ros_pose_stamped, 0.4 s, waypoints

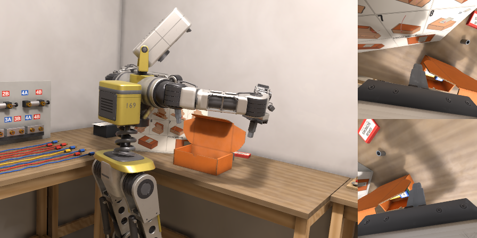R 484 -258 184, -1 17 -98, 5 -98 -17, 0. L 381 130 185, 8 -16 -98, 45 -88 18, 0. Base. Camera -927 -1347 538, 65 74 -17, 75 -65 7
right_pose: {position: {x: 0.4840, y: -0.2580, z: 0.1845}, orientation: {x: -0.996, y: -0.023, z: 0.001, w: 0.087}}
right_gripper: {position: 0.0000}
left_pose: {position: {x: 0.3812, y: 0.1299, z: 0.1855}, orientation: {x: 0.968, y: 0.233, z: 0.019, w: 0.086}}
left_gripper: {position: 0.0000}
base: {forward: 0.0000, left: 0.0000, turn_left: 0.000}

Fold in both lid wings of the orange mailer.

right_pose: {position: {x: 0.4826, y: -0.2465, z: 0.1848}, orientation: {x: -0.996, y: -0.027, z: 0.002, w: 0.087}}
left_pose: {position: {x: 0.3843, y: 0.1204, z: 0.1853}, orientation: {x: 0.968, y: 0.233, z: 0.019, w: 0.086}}
base: {forward: -0.0001, left: 0.0000, turn_left: 0.000}
